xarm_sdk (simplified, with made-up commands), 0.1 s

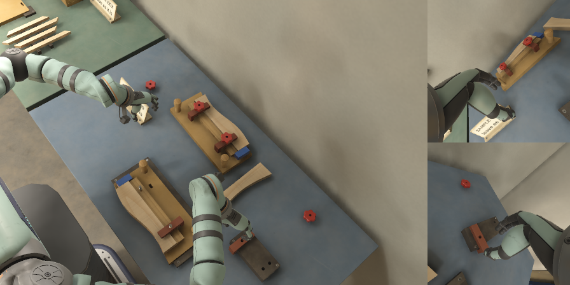R 503 -298 945, 0 0 -100, 38 -93 0, 44, tips 13 11 105, 18 67 105, 4 68 106. L 512 160 988, 0 0 -100, -100 -1 0, 58, tips 13 -4 104, 17 -75 105, 3 -75 105. Base. Camera 165 -526 2066, 36 37 -86, 77 -63 5
right.set_servo_cartesian([503.0, -297.8, 944.8, -180.0, 0.1, 22.2])
right.set_gripper_position(462)
right.move_thumb(13.0, 11.2, 104.7)
right.move_index(17.9, 67.1, 105.4)
right.move_middle(3.7, 68.2, 105.8)
left.set_servo_cartesian([511.6, 160.0, 988.4, 180.0, 0.1, -89.6])
left.set_gripper_position(612)
left.move_thumb(12.5, -4.3, 104.3)
left.move_index(17.4, -74.9, 105.3)
left.move_middle(3.1, -74.9, 105.5)
base.move(0.0, 0.0, 0.0)

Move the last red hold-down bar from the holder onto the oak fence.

right.set_servo_cartesian([507.2, -302.0, 943.9, -180.0, 0.2, 17.7])
right.set_gripper_position(466)
right.move_thumb(13.0, 11.0, 104.6)
right.move_index(17.9, 67.3, 105.4)
right.move_middle(3.8, 68.2, 105.8)
left.set_servo_cartesian([511.6, 159.8, 988.3, 180.0, 0.1, -89.6])
left.set_gripper_position(613)
left.move_thumb(13.1, -4.2, 104.3)
left.move_middle(3.1, -74.8, 105.5)
base.move(0.0, 0.1, 0.0)
